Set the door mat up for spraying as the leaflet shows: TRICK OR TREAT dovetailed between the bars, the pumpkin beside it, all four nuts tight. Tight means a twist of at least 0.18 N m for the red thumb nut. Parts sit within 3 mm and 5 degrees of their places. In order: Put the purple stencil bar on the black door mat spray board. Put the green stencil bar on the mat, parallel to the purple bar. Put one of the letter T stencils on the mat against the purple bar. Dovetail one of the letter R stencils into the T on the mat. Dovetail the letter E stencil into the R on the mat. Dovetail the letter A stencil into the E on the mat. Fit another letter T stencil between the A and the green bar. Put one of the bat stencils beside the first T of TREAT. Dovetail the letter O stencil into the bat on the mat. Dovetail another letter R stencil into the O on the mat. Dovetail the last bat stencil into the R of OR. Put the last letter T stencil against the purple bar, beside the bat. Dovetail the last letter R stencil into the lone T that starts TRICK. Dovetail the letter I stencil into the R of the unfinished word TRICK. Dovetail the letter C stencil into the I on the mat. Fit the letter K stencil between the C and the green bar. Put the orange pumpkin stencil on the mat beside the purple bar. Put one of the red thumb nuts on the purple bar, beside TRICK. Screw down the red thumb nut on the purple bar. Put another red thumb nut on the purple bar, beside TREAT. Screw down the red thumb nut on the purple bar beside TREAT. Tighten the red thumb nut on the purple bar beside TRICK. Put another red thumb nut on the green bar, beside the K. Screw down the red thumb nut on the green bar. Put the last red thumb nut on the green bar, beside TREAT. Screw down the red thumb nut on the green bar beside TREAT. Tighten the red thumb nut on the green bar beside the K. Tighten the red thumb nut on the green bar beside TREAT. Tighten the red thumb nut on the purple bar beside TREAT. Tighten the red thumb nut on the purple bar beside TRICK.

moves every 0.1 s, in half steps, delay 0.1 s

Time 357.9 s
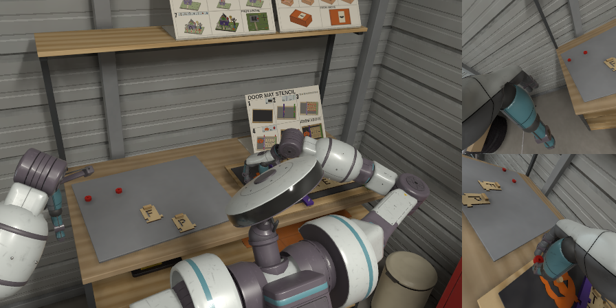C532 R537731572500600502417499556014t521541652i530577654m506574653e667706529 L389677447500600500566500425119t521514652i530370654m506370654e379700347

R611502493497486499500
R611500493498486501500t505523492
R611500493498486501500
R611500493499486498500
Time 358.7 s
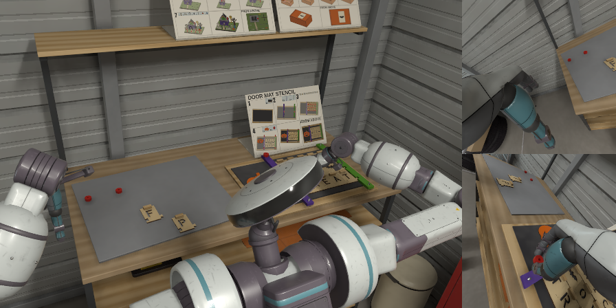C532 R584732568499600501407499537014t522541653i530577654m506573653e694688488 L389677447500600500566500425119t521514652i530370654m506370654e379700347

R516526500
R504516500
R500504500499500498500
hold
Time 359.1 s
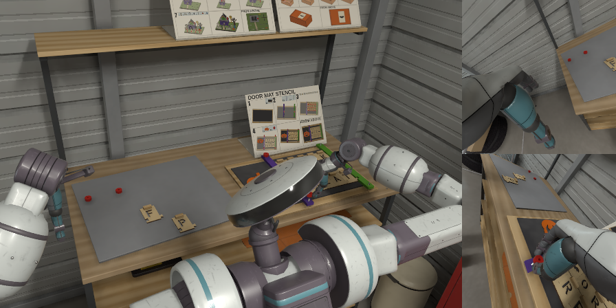C532 R590736568499600501406499535014t522541653i530577654m506573653e696687483 L389677447500600500566500425119t521514652i530370654m506370654e379700347

hold
R502502499
R502504499499500498500
R502504496
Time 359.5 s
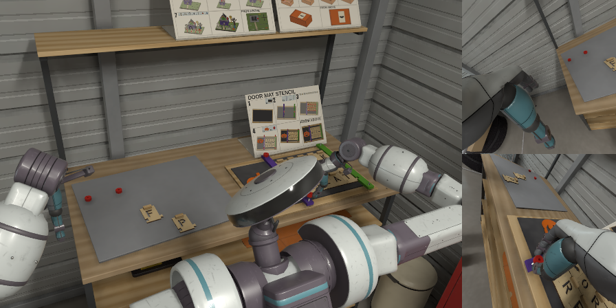C532 R590737568500600501406500535014t522541653i530577654m506573653e696687483 L389677447500600500566500425119t521514652i530370654m506370654e379700347

R501506497
R500508500
R500508500
R500510500
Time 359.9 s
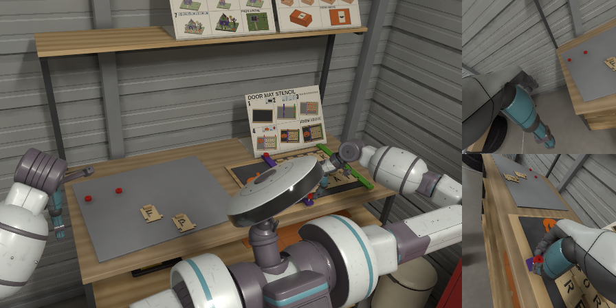C532 R590738567500600500406500535014t522541653i530577654m506573653e696687483 L389677447500600500566500425119t521514652i530370654m506370654e379700347

R500510500
R500510500
R500510500
R500508500
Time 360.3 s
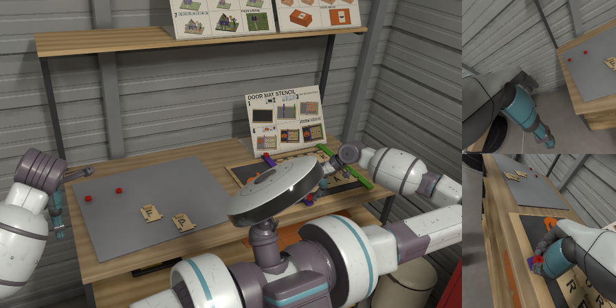C532 R590740567500600500406500535014t522541653i530577654m506573653e696686483 L389677447500600500566500425119t521514652i530370654m506370654e379700347

R500504500502502499500
hold
R501504502500500500500
R501500502
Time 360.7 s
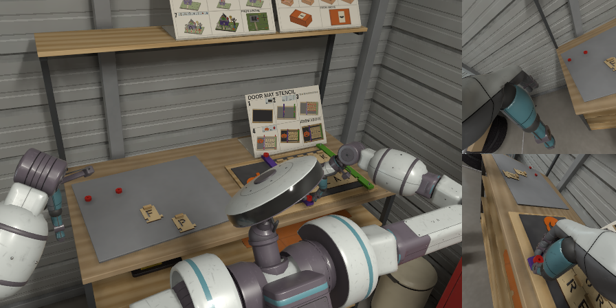C532 R590741567501600501407500536014t522541653i530577654m506573653e696686482 L389677447500600500566500425119t521514652i530370654m506370654e379700347

hold
hold
hold
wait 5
R500500500500514500500
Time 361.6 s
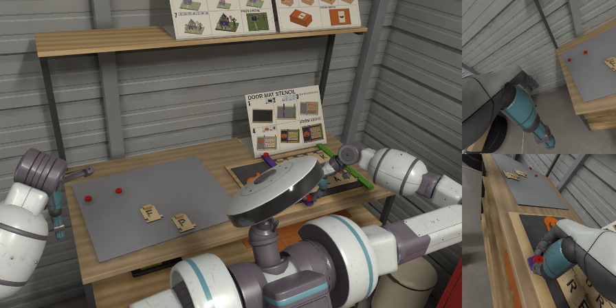C532 R590740567500600501407500536014t522541653i530577654m506573653e696686482 L389677447500600500566500425119t521514652i530370654m506370654e379700347

R500500500500530500500
R500500500500536500500
R500502500500534500500t503521493i499485495m500495498
R500502500502534499500t503515496i499488496m500497499
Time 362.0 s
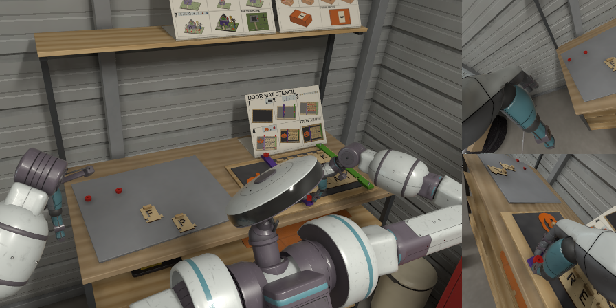C532 R590740567500600500414500551014t522541653i530577654m506573653e697684480 L389677447500600500566500425119t521514652i530370654m506370654e379700347

R500500500502534499500
R500500500502536499500t503518495i499486496m500496499
R500502500500532500500t502515496i500489497m500497499
R500502500500520500500t501505499i500496499m500499500
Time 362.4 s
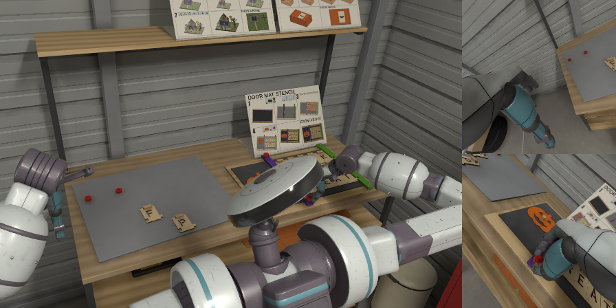C532 R590740567501600501430500572014t522540653i530577654m506573653e697682477 L389677447500600500566500425119t521514652i530370654m506370654e379700347

Rt500499500i500501500m500501500
hold
Rt501499500i500501500m500501500
Ri500501500m500502500
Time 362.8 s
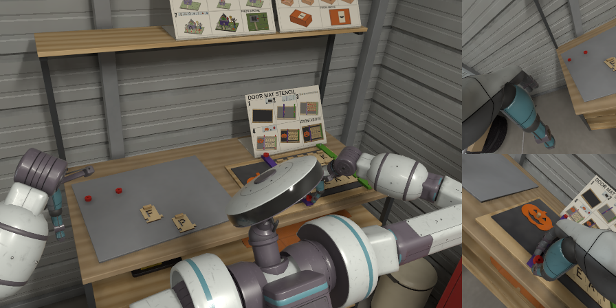C532 R590740567501600501437500578018t522538653i530579654m505574653e697681477 L389677447500600500566500425119t521514652i530370654m506370654e379700347

Rt500497500i500503500m500504500
Rt500494500i500507500m500509500
Ri499507500m500508501
Rt500497500i500503500
hold
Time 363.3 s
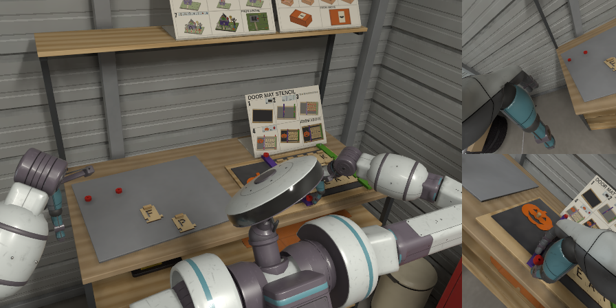C532 R590741567501600500437500578031t522533653i530586654m505583654e697681477 L389677447500600500566500425119t521514652i530370654m506370654e379700347

R496496498492500495500i500498500
R493494497487500489500t499500500i500498500
R493498500489500490500
hold
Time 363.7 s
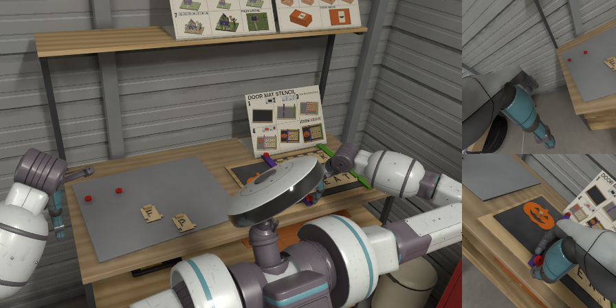C532 R589740566505600495437507577031t522532653i530584654m505583654e696683481 L389677447500600500566500425119t521514652i530370654m506370654e379700347

hold
R502498499
hold
hold
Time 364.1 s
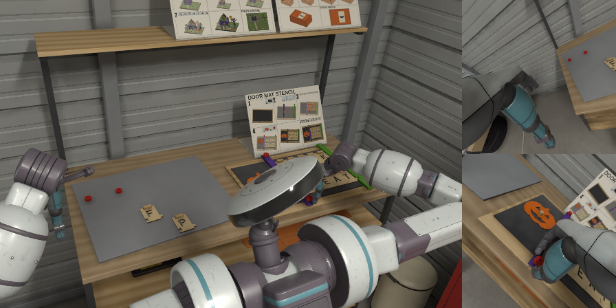C532 R590740566506600494437509577031t521532653i530584654m505583654e696684483 L389677447500600500566500425119t521514652i530370654m506370654e379700347

hold
hold
hold
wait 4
R511500503
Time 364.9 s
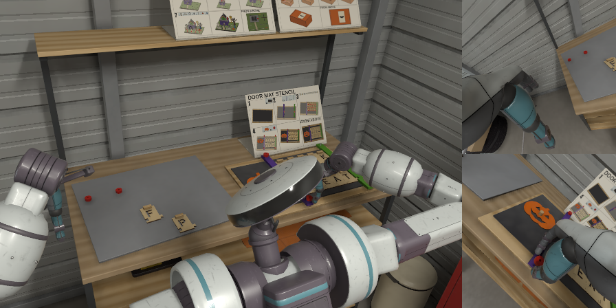C532 R589740566506600494437509577031t521532653i530584654m505583654e696684483 L389677447500600500566500425119t521514652i530370654m506370654e379700347

R524500504
R530500507e509494476
R533500508e509496476
R533500501
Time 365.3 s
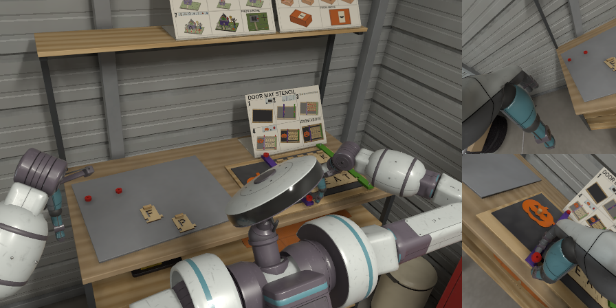C532 R593740567506600494437508577033t521532653i530587655m505583654e696682480 L389677447500600500566500425119t521514652i530370654m506370654e379700347

R532502487i499494499
R524502474i499493499
R513500464i500492499
R500500462i501492499
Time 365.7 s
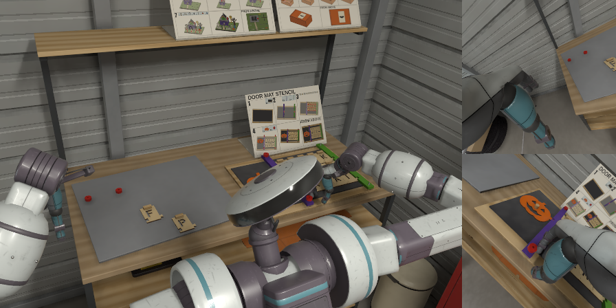C532 R600740566506600494437508578033t521532653i529588655m505583654e698680474 L389677447500600500566500425119t521514652i530370654m506370654e379700347

R487500468
R478500476i501500500
R478502483i501502500
R478502483i501504501
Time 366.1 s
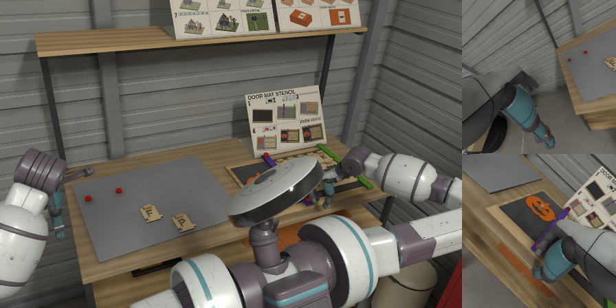C532 R598740559506600494437508577028t521532653i530579654m505583654e699677469 L389677447500600500566500425119t521514652i530370654m506370654e379700347

R475504478i500504501
R468506478
R464508487m502505502
R464508503m502508503e493524542
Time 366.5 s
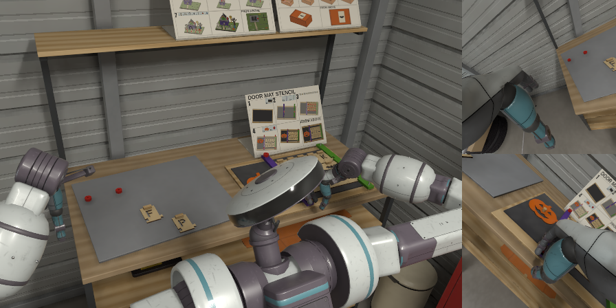C532 R594739556506600495438507578028t521532653i530583655m505578652e698678470 L389677447500600500566500425119t521514652i530370654m506370654e379700347

R468508517m501509504
R478506525m501510504
R488504531m500510503
R501500532
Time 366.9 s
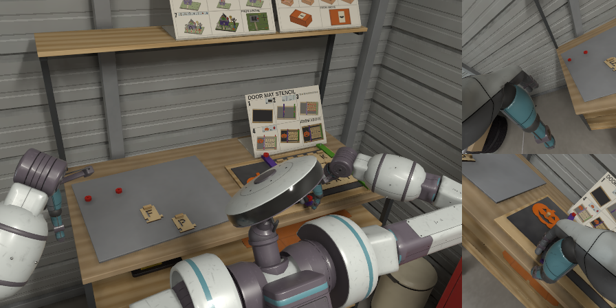C532 R587740558506600494437508577031t521532653i530584655m507584655e697682479 L389677447500600500566500425119t521514652i530370654m506370654e379700347

R513500532
R521500522m499499500
R522500517m499496499
R522500517m499495499
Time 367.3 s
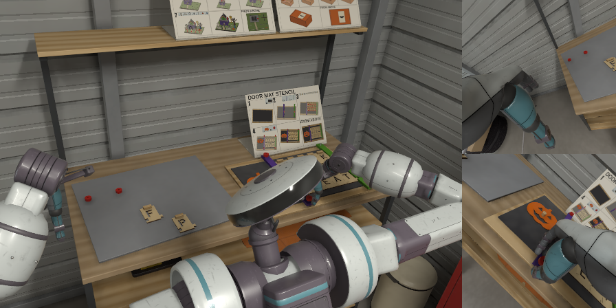C532 R589740564506600494437509577034t521532653i530584655m507589656e696683482 L389677447500600500566500425119t521514652i530370654m506370654e379700347

R520500518m499495498
R524500516
R531502512i499497499m500499499
R535502500i499495499
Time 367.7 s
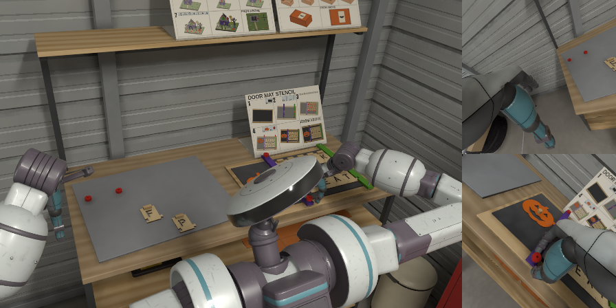C532 R593740567506600494437509577033t521532653i530587655m506584654e696682480 L389677447500600500566500425119t521514652i530370654m506370654e379700347

R531500486e509490464
R522498475i500493499
R512500467i500492498
R499500463i501492498
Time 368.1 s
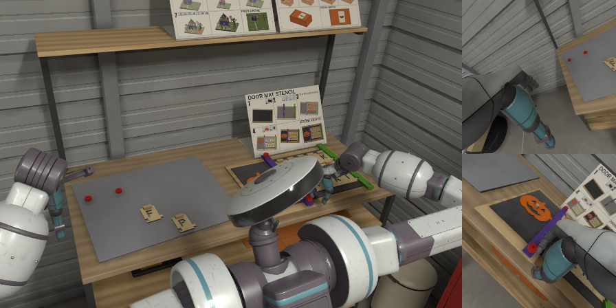C532 R600740566506600494437508578033t521532653i529587655m506583654e698680474 L389677447500600500566500425119t521514652i530370654m506370654e379700347

R488500465i501497499
R480500475
R476502484i501503501
R479502485i500503501
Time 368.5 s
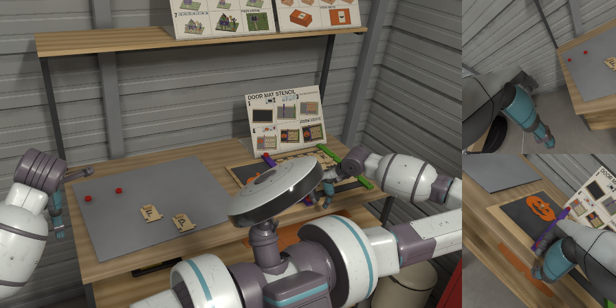C532 R598740559506600494437508577029t521532653i530580653m506583654e699677469 L389677447500600500566500425119t521514652i530370654m506370654e379700347

R475502478i500503501m501502501
R468504478
R464506487m502506503
R464508503i500501500m501508503
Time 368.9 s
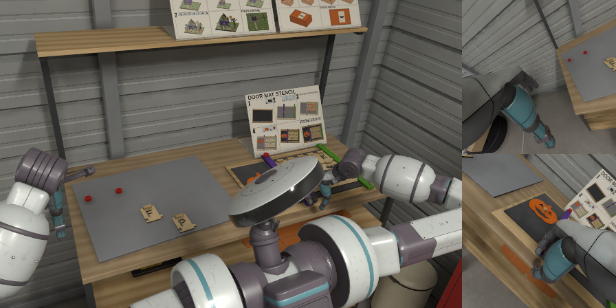C532 R594739556506600495438508578028t521532653i530583654m505578652e698678471 L389677447500600500566500425119t521514652i530370654m506370654e379700347

R468508517m501509503
R476506526m500510503
R489504532m499510503
R501502532m499506502
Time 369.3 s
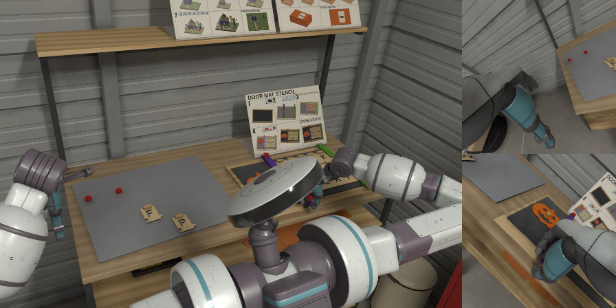C532 R587740558506600494437508577031t521532653i530584654m507584655e696681479 L389677447500600500566500425119t521514652i530370654m506370654e379700347

R512500530
R521500522m499500500
R524500516m500496499e506498487
R522500517m500495498e505500490
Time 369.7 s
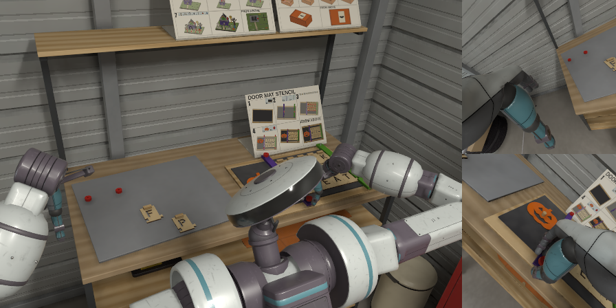C532 R589740564506600494437509577034t521532653i530584654m506590656e696683482 L389677447500600500566500425119t521514652i530370654m506370654e379700347

R521500520m500495498e503500493
R525500518e504498491
R531500512i499497500m500499500
R533500501i499495499
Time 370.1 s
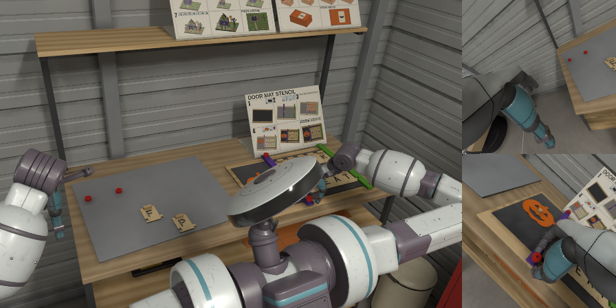C532 R593740567506600494437509577033t521532653i530587655m506584654e696683480 L389677447500600500566500425119t521514652i530370654m506370654e379700347

R529502487i499494499
R522500475i500493499
R514500466i500492499
R500500462i501492499
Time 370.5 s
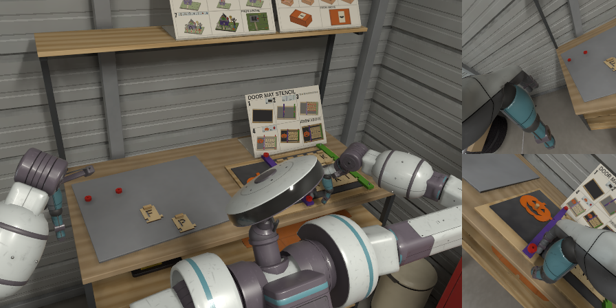C532 R600740566506600494437508578033t521532653i529587655m506584655e698679474 L389677447500600500566500425119t521514652i530370654m506370654e379700347

R486500466i501496499
R481502476i501501500
R478502483i501504501
R478502483
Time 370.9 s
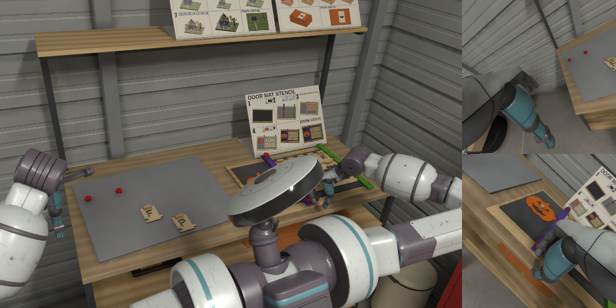C532 R598740559506600494437508577029t521532653i530580654m506584655e699677470 L389677447500600500566500425119t521514652i530370654m506370654e379700347

R475502478i500503500
R469504479
R465506489m501505502
R464506503m501507502
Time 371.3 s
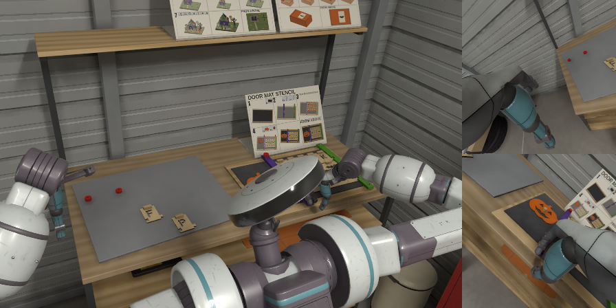C532 R594739556506600495438508578028t521532653i530583654m506579653e698677471 L389677447500600500566500425119t521514652i530370654m506370654e379700347

R467506515m501509503e491530547
R476506526m500510503
R489504532m500510503
R501502532m499506502
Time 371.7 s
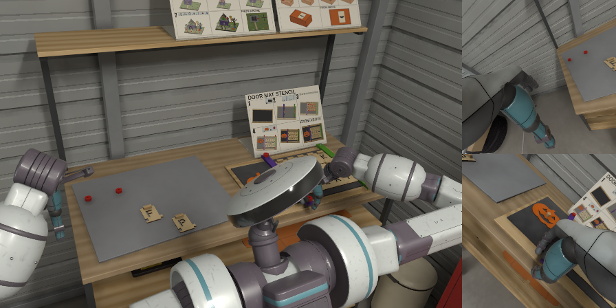C532 R587740558506600494437508577031t521532653i530584654m507583654e697682479 L389677447500600500566500425119t521514652i530370654m506370654e379700347

R512502530
R516500530m499500500
R514498527m500497499
R508498516m500495499
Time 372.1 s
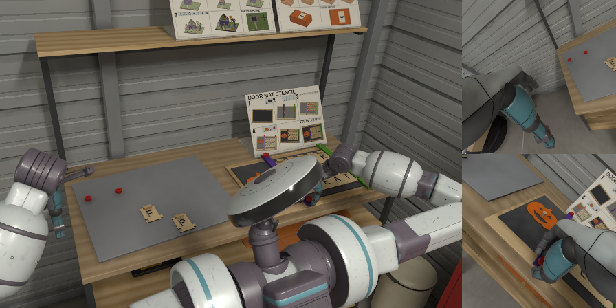C532 R588740564506600494437509577034t521532653i530584654m506589656e696683483 L389677447500600500566500425119t521514652i530370654m506370654e379700347

hold
Rm500497499
hold
hold
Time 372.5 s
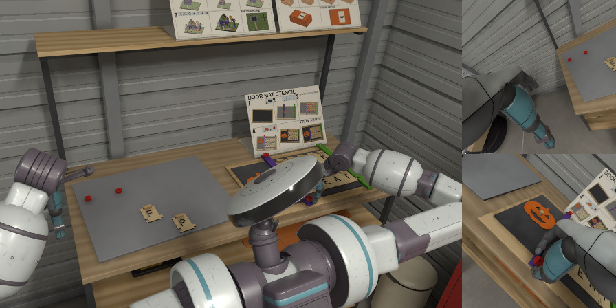C532 R589740566506600494437509577031t521532653i530584654m506584655e696684483 L389677447500600500566500425119t521514652i530370654m506370654e379700347

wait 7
R501500502
R512502504
R523502507
R530502507
R532500506
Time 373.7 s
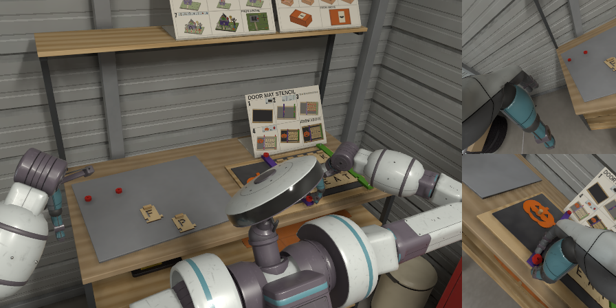C532 R592740567506600494437509577032t521532653i530585654m506584654e696683481 L389677447500600500566500425119t521514652i530370654m506370654e379700347

R532500499i499496500
R530502488i499494500
R525502475i500493499
R514500466i500492499e509488462
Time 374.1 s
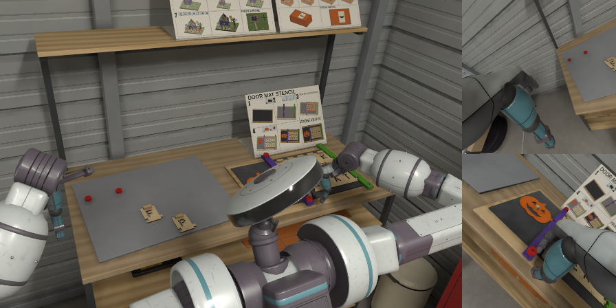C532 R598740567506600494437508577033t521532653i529589655m506584654e697679476 L389677447500600500566500425119t521514652i530370654m506370654e379700347

R499500463i501492499
R486500466
R480502475498498501500
R478502483i501501500
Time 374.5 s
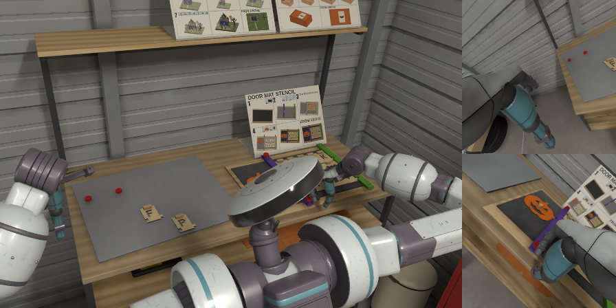C532 R599740560506600494437508578029t521532653i530579654m506584654e699677470 L389677447500600500566500425119t521514652i530370654m506370654e379700347

R478502483i501503500
R476504477i500504500
R470504478m501503501
R465506489m501506502
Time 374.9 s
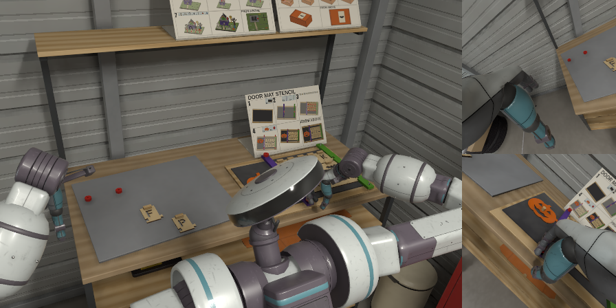C532 R595740557505600495438508578028t521532653i530582654m505579653e699677470 L390677447500600500566500425119t521514652i530370654m506370654e379700347

R464506503m501507503
R467506515m501508503
R476506526m500509503
R489504532m499509503
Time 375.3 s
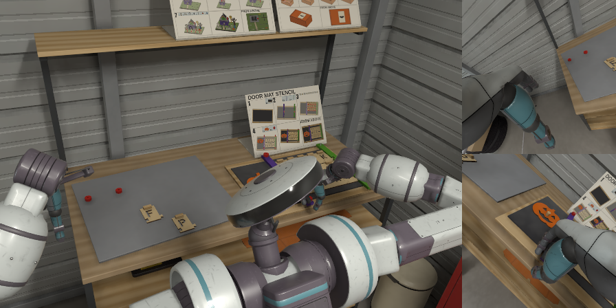C532 R588740556506600494437508577029t521532653i530583654m507580653e697680477 L389677447500600500566500425119t521514652i530370654m506370654e379700347

R501502532500500500500m499506502
R512500530
R516498530m499500500
R514496527m500497499
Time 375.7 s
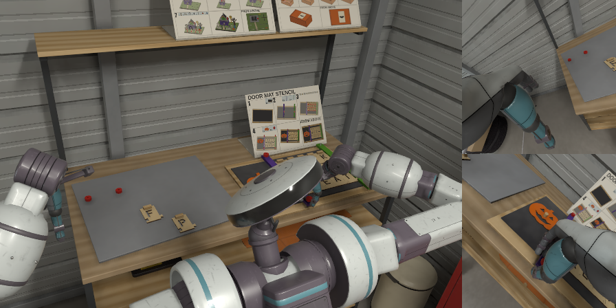C532 R587740563506600494437508577033t521532653i530584654m506589656e696682482 L389677447500600500566500425119t521514652i530370654m506370654e379700347

R508498516m500496498
Rm500496498
hold
hold
